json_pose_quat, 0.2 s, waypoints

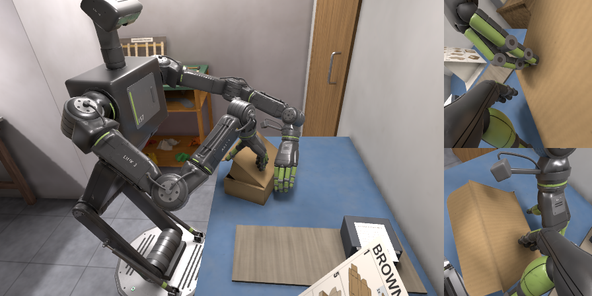R 440 2 147, -45 0 -90, 79 47 -39, 96, tips 15 -12 123, 21 105 124, 4 107 125, -13 107 122, -27 101 104. L 572 42 58, 9 -2 -100, 16 99 0, 96, tips 16 12 123, 21 -105 124, 4 -106 126, -12 -107 122, -28 -104 102. Base. Camera 618 -742 694, -27 80 -54, 96 28 -6
{"right": {"position": [0.440, 0.002, 0.147], "rotation": [0.195, -0.502, -0.834, 0.119], "gripper": 0.096, "thumb": [0.015, -0.012, 0.123], "index": [0.021, 0.105, 0.124], "middle": [0.004, 0.107, 0.125], "ring": [-0.013, 0.107, 0.122], "little": [-0.027, 0.101, 0.104]}, "left": {"position": [0.572, 0.042, 0.058], "rotation": [0.044, 0.079, 0.996, -0.005], "gripper": 0.096, "thumb": [0.016, 0.012, 0.123], "index": [0.021, -0.105, 0.124], "middle": [0.004, -0.106, 0.126], "ring": [-0.012, -0.107, 0.122], "little": [-0.028, -0.104, 0.102]}, "base": [0.000, 0.000, 0.000]}

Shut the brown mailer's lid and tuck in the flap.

{"right": {"position": [0.435, 0.009, 0.145], "rotation": [0.200, -0.557, -0.799, 0.105], "index": [0.021, 0.102, 0.126], "middle": [0.004, 0.105, 0.125], "little": [-0.028, 0.104, 0.102]}, "left": {"position": [0.567, 0.042, 0.058], "thumb": [0.016, 0.013, 0.123], "index": [0.021, -0.106, 0.124], "middle": [0.004, -0.107, 0.125]}, "base": [0.000, 0.000, 0.001]}
